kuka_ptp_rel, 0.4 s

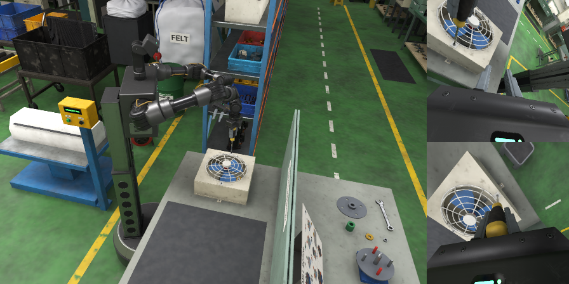R joints 109 -4 -129 78 -54 27 -140, 578 -44 256, 1 -1 -100, 73 69 0, 29. L joints 75 34 -78 86 -67 40 -119, 492 101 281, -39 -75 -54, -89 15 43, 30. Torso joints 912. Base. Camera 227 -1582 1363, 12 79 -60, 99 -12 4

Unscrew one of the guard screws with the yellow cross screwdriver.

R: PTP_REL {A1 -1.11, A2 2.04, A3 5.26, A4 0.04, A5 -5.51, A6 -2.31, A7 20.86}
R: GRIP(0.0)
L: PTP_REL {A1 -0.11, A2 0.14, A3 0.21, A4 0.52, A5 0.11, A6 -0.28, A7 0.36}
